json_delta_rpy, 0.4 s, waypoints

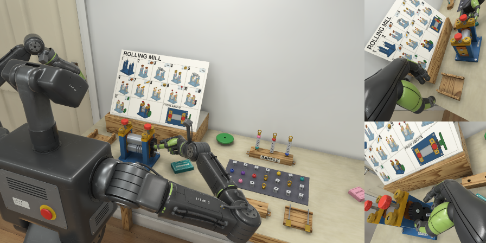R 459 -112 106, -7 95 -32, 97 -2 -26, 27, tips 15 17 124, 15 76 125, 6 43 74, -10 40 66, -22 39 59. L 454 261 272, 0 0 -100, -71 70 0, 35, tips 15 -22 124, 24 -71 125, 6 -72 125, -10 -40 66, -21 -39 59. Base. Camera -484 -546 821, 81 29 -51, 35 -94 2

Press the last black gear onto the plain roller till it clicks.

{"right": {"position": {"x": -0.2, "y": 0.0, "z": 0.0}, "grip": 0.05, "thumb": {"thumb_x": 0.0, "thumb_y": 15.7, "thumb_z": 0.0}, "index": {"index_x": 0.1, "index_y": -13.2, "index_z": 0.1}, "middle": {"middle_x": 0.0, "middle_y": -0.1, "middle_z": 0.0}, "ring": {"ring_x": 0.0, "ring_y": 0.2, "ring_z": 0.1}, "little": {"little_x": 0.2, "little_y": 0.1, "little_z": 0.0}}, "left": {"position": {"x": -0.1, "y": -0.1, "z": 0.1}, "rotation": {"roll": -0.1, "pitch": 0.0, "yaw": 0.0}, "thumb": {"thumb_x": -0.1, "thumb_y": -0.1, "thumb_z": 0.0}, "index": {"index_x": 0.0, "index_y": -0.4, "index_z": 0.0}, "middle": {"middle_x": -0.1, "middle_y": -0.1, "middle_z": 0.0}, "ring": {"ring_x": -0.1, "ring_y": 0.0, "ring_z": 0.1}, "little": {"little_x": 0.3, "little_y": 0.0, "little_z": 0.1}}}
